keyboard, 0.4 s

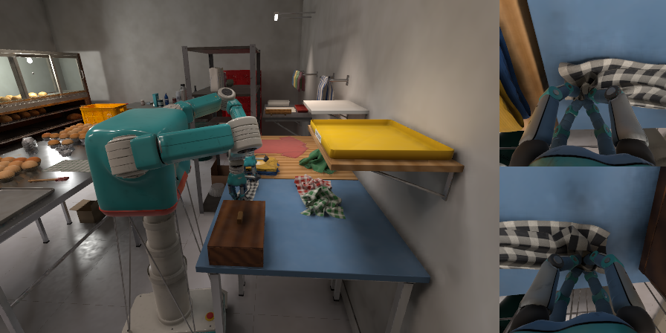R -62 540 966, 0 100 0, -85 0 -53, 0, tips 0 -10 122, 10 0 122, 0 3 124, -7 0 121. L -16 538 1172, -1 100 0, 62 0 -78, 4, tips 0 11 120, 14 0 122, 0 -6 120, -5 0 122. Base. Camera 567, -1 38 93, 100 2 0

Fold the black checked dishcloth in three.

R> a1 f7 L> f8 x4
